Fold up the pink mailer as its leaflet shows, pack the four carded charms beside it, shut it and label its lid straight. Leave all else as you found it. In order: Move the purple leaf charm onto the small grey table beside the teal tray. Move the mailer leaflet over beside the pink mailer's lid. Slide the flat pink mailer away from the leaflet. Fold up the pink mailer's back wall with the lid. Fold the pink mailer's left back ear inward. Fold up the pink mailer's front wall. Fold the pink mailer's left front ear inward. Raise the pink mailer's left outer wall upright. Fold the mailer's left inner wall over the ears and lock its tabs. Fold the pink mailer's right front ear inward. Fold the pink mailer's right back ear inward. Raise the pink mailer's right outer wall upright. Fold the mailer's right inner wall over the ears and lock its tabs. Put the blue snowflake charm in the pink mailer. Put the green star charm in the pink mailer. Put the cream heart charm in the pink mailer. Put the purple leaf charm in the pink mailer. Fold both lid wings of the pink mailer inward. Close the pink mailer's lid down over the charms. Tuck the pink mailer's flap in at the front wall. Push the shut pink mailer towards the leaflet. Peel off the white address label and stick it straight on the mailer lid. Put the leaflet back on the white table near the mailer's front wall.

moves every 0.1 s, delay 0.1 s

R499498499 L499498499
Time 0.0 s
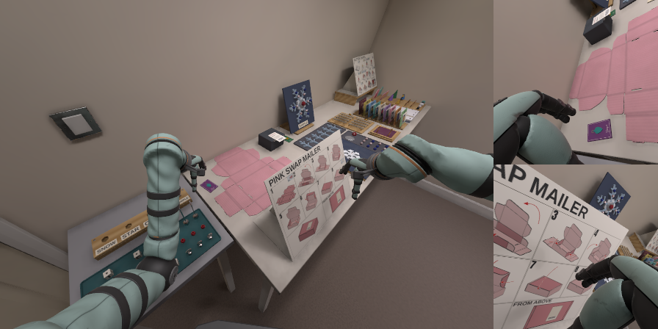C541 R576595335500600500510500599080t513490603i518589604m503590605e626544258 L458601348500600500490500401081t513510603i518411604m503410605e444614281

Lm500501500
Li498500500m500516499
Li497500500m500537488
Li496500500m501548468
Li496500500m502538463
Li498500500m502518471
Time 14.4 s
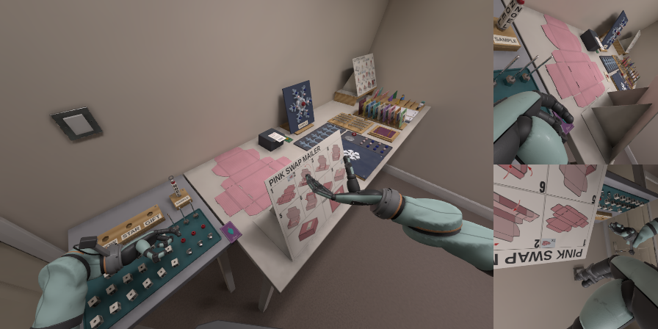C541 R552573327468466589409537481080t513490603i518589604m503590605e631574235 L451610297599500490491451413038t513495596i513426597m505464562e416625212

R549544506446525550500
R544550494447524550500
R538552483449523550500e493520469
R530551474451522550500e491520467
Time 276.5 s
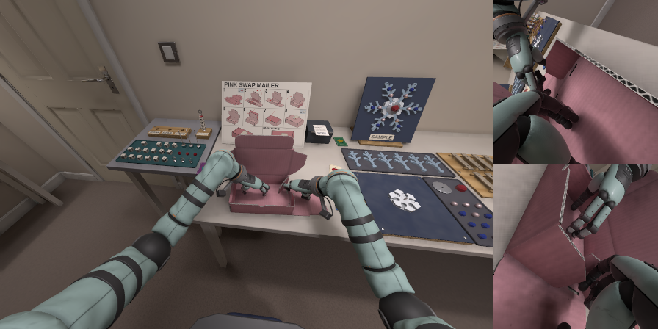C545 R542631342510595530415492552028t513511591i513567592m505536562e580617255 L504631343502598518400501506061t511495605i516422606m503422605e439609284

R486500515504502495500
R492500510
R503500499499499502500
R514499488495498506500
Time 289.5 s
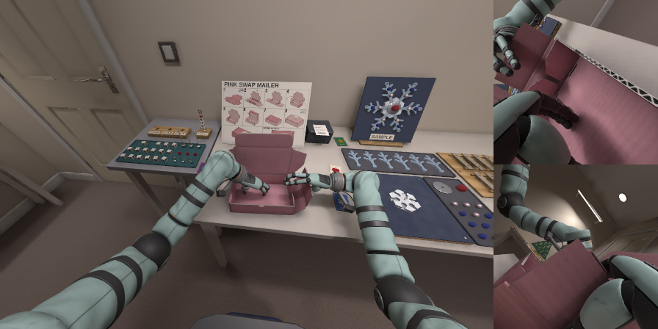C545 R539616337429568517432427506076t513494605i518581607m504585605e579614261 L504631342502598518400501507061t510496605i516423605m503421605e438609284

R490493501502500509500
R491495501501500506500t500504500
R492497501500499503500
Rt500505500
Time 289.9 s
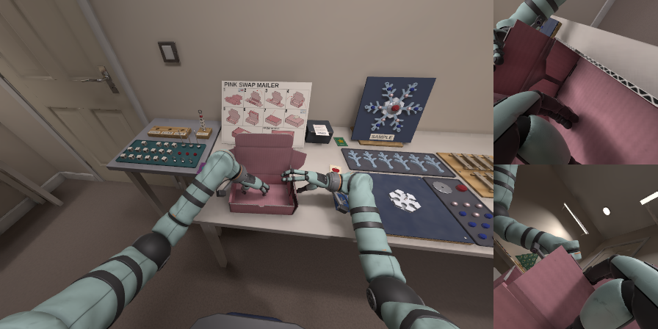C545 R534612338421558518441419505078t513492604i518581607m504585605e575615261 L504631342502598518400501507061t510496605i516423605m503421605e438609284

R498499501500500501500t500505501
hold
Rt501505501
R500500501m500497500
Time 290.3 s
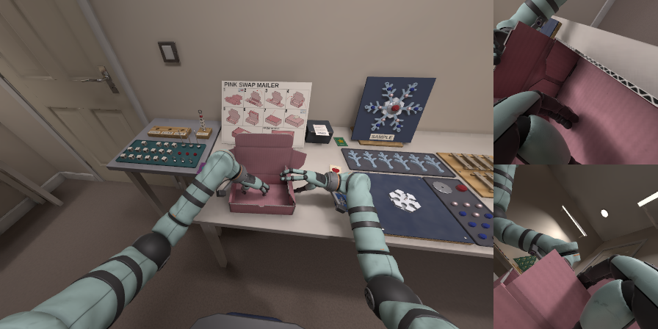C545 R534612338420557518443418504077t512494604i518582606m504585605e574615261 L504631342502598518400501507061t510496605i516423605m503421605e438609284

R509503501500500499500t500503501i500498499m500491500
R519505501500499498500i500494499m500488500e508495503
R527506501499500497500t500501500m500488500
R531503500499500496500i500508498m500499500
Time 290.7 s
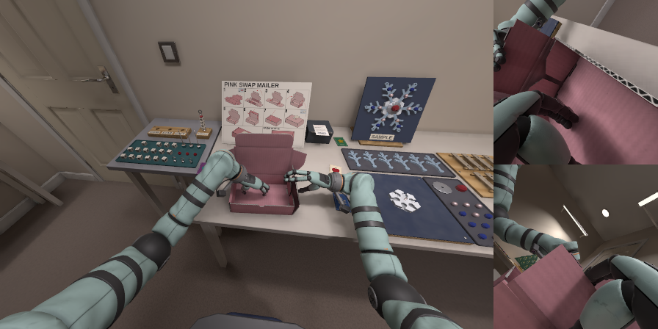C545 R539614338421559517441419504068t513496605i517577607m504575605e578614262 L504631343502598518400501507061t511496605i516423605m503421605e439609284

R532493499t500511501i500504500m500499500
R532483499t500513501i500500501m500499500
R534486499t500513501i500494501
R538495499t500500499i500499499m500496500
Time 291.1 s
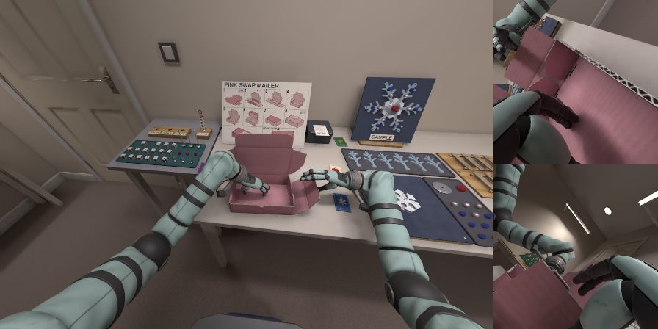C545 R552611337423561517439421504061t513503605i517581606m504573605e586611262 L504631343502598518400501507061t510496605i516423605m503421605e439609284

R538506499499500498500t500501499i500496498m500495500
R533514499499501496500t500499499i500495498
R519511499t500502499i500491499
Rt500504500i500495500
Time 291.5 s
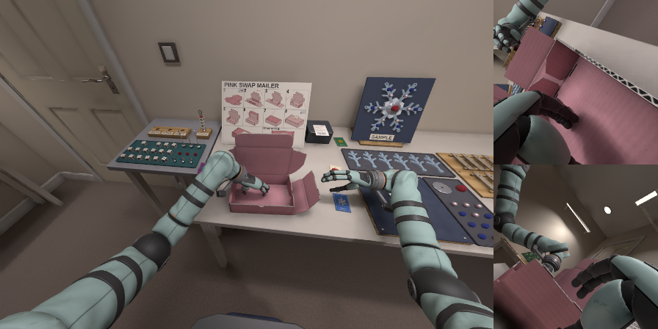C545 R568613336424563517437423505052t513507605i517575605m504568605e594605263 L504631343502598518400501507061t511496605i516423605m503421605e438609284

R500500501t500504500i500494500
Rt500514499i500491500m500495499
R497502501500500499500t500502500i500497500m500499500
R491512501500500498500t500509499i500494500m500497500
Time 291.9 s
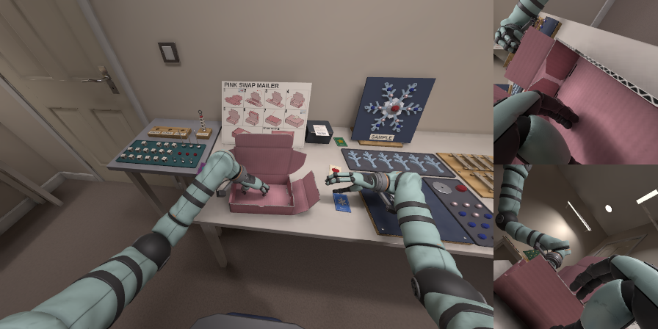C545 R570614336425564517436423505042t513512604i517567605m504566605e595605263 L504631343502598518400501507061t510496605i516423605m503421605e438609284

R482521500499501496500t500495500i500503500m500502500
R469516501m500502500
R460505503
R459499503
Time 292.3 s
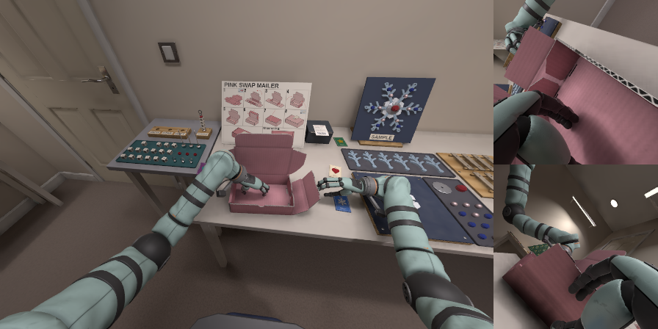C545 R562620336427567517433426506038t513515604i517565605m504566605e590609261 L504631343502598518400501507061t510496605i516423605m503421605e438609284

R463497503e478511499
R470497503500500501500
R476498502500500502500
R484496502501500504500
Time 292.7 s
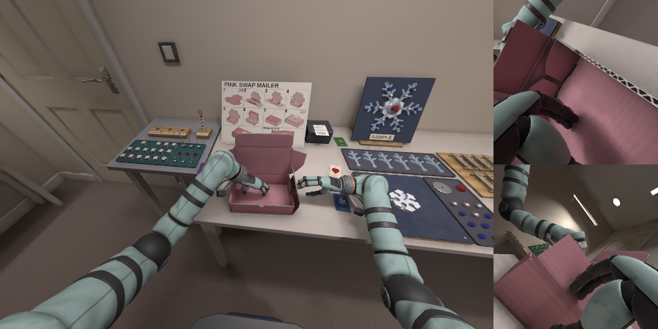C545 R547619337427566517434426506042t513512604i517567605m504567605e582613261 L504631342502598518400501507061t510496605i516423605m503421605e439609284

R490493501501500506500i501500500
R490492501501500506500
R487492502501499505500
R486495502i500502500
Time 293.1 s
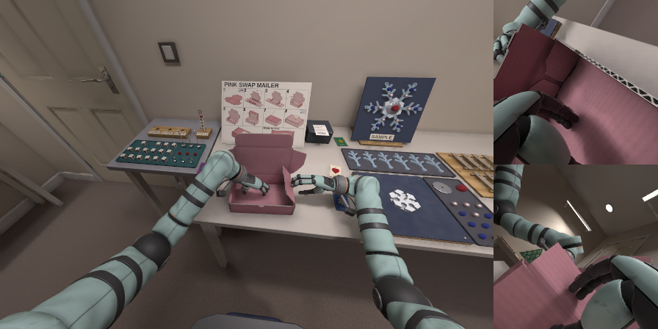C545 R541617337422560518439421505042t513512604i518565605m504567605e578615261 L504631342502598518400501507061t510496605i516423605m503421605e438609284

R487498502500500499500i500502500
R490500502498501492500i500502501
R493501502497501486500
R494502501497501483500i500501501
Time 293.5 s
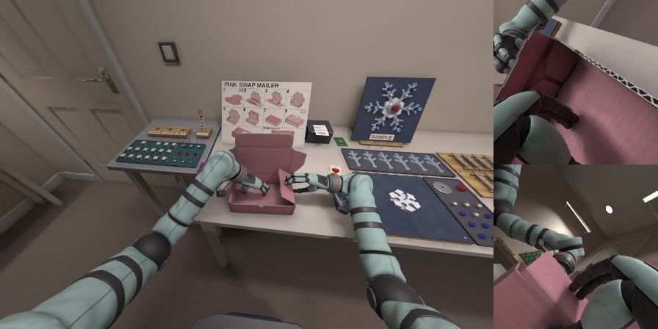C545 R536615338424563518437422505043t513512604i518567605m504567605e576615261 L504631342502598518400501507061t510496605i516423605m503421605e438609284

R495501501497502482500
R495502502497502481500
R494502502496501481500e503494507
R495503502496501481500i500499499
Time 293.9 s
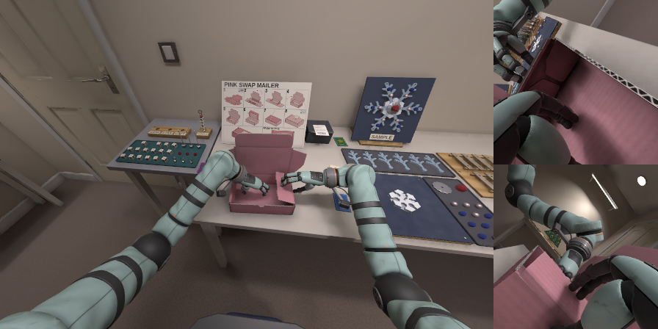C545 R535617338444581516419442510043t513512604i518568606m504567605e579613263 L504631343502598518400501507061t510496605i516423605m503421605e438609284

R495504502497501482500
R495506502497501482500
R495508502497502481500
R496510502497502482500
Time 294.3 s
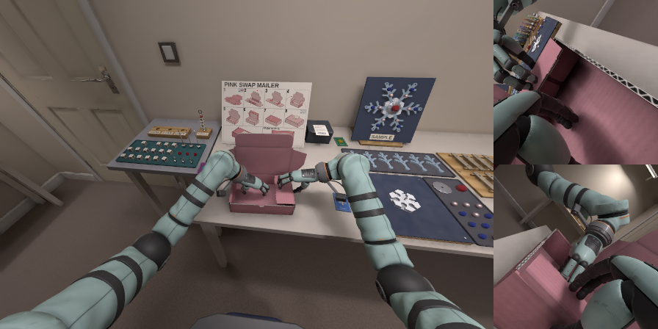C545 R533619338469594512406468514043t513512604i518567605m504567605e581610266 L504631343502598518400501507061t510496605i516423605m503421605e439609284

R497510502497501485500
R498507501498500491500m499500501
R499502501
hold
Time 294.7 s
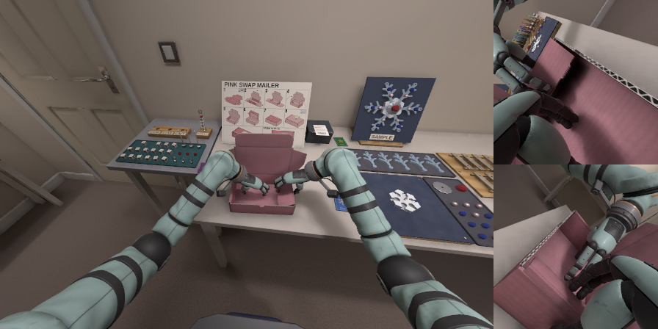C545 R533623339490599509402489516043t513512604i518567605m504567605e581607270 L504631342502598518400501507061t510496605i516423605m503421605e439609284

hold
R501503503500498502500t500505500i500495500
R502505504501496503500
R503506506503497502500i500498500
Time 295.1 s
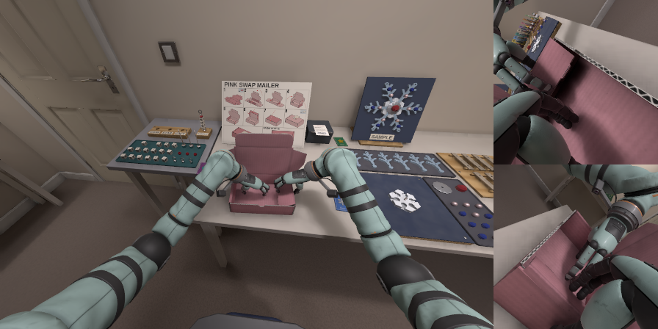C545 R533623339489599509402488515043t513512604i518567605m503568606e581607270 L504631342502598518400501507061t510496605i516423605m503421605e439609284

R503506507505499500500t500506500i499497500m501497499
R503506507507500497500
R502505506508501494500t500506499i499495499m501496499
R500504506507502489500i500494499e494503499
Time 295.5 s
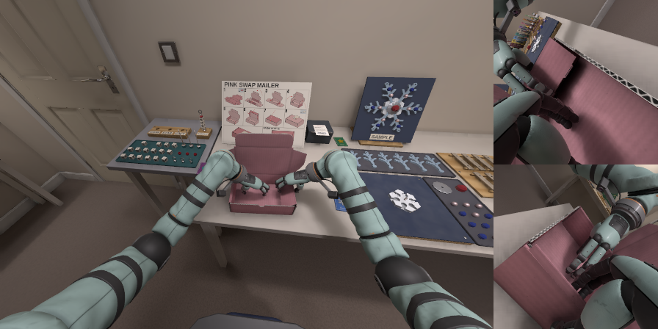C545 R535626341489598516401487511036t513516604i518565605m503565605e580608269 L504631342502598518400501507061t510496605i516423605m503421605e439609284

R499504505506503485500m500497500
R499504503506504484500t500504500i500496500m500497500
R499505502506505485500t500505500i500497500
R499505501508504488500t500505500i500496500m500497500
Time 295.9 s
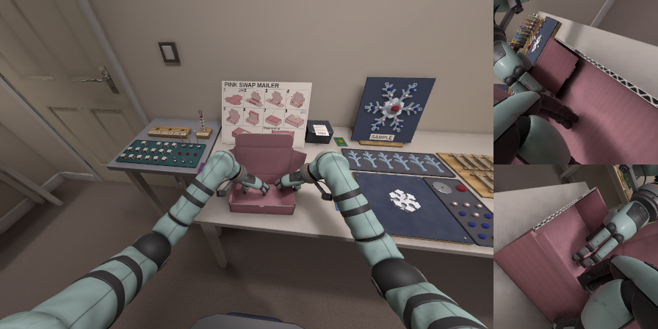C545 R535628343509596526401505515028t514520604i518560604m504562605e578609269 L504631343502598518400501507061t510496605i516422605m503421605e439609284

R500505499510501493500t500505499i500495500m500497500
R502505498511498501500t500507498i500493499m500496499
R503505499512496508500t501508498i499493499
R503505499513494510500t501509498i499492498m500496499
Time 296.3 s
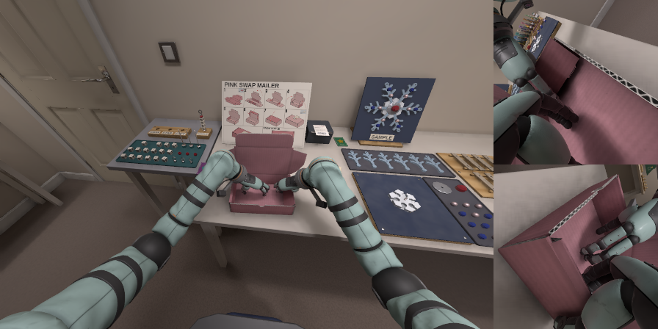C545 R536629343519590539402512519024t513522604i518559605m504560605e579612264 L504631343502598518400501506061t510496605i516422605m503421605e439609284

R503505498513493510500t502509498i499492498m500496499
R503504498512493510500t502510498i500491498m500496499
R503502498510494508500t503511497i500490498m500495499
R503501498510496505500t503512497
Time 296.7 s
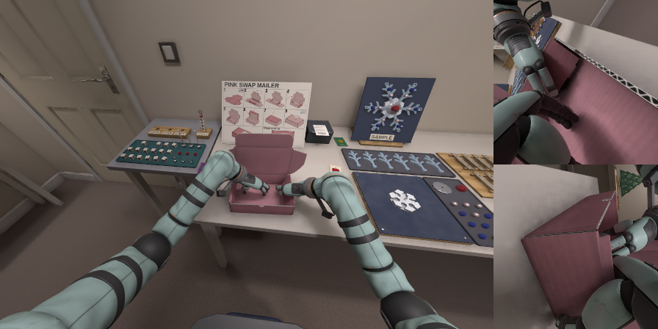C545 R536630343501582557401495510021t512525603i518558605m504559604e581618254 L504631343502598518400501507061t510496605i516422605m503421605e439609284

R502501499509497503500t503513497i499488497m500494499e496508486
R501501499505498501500t503513496i499486496m500493498
Rt502516495
R502502500502500501500t503518494i499485495
